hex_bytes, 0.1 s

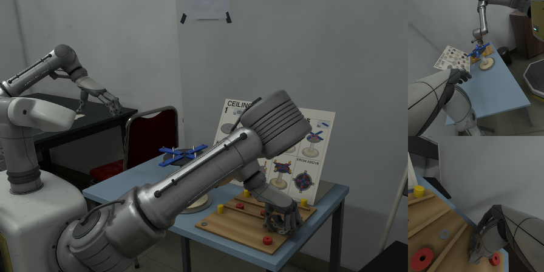R 183 600 962, 3 100 -2, 87 -3 -49, 11, tips 17 31 122, 18 71 124, 6 46 79, -11 43 71. L -412 377 1430, 0 100 0, -93 0 38, 104, tips 6 35 118, 25 -136 118, 7 -137 118, -12 -138 114. Base. Camera 611, -1 31 95, 100 5 0

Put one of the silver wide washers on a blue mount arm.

805802807800800800EE280382780E7FF7EE803800800800800800800800800800800800800000800800800800800800800800800800800800800800800
